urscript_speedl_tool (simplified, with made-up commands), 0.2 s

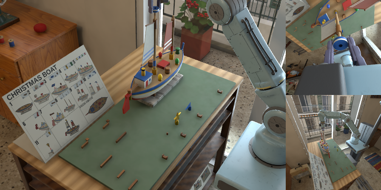R 33 613 1240, 0 100 5, 77 -3 63, 31. Base. Camera 1054, 0 65 76, 100 0 0

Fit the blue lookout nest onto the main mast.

speedl(in_tool([-0.002, 0.002, 0.007, 0.00, 0.00, 0.00]), a=5)
rq_move(185)
set_base([0.000, 0.000, 0.00])
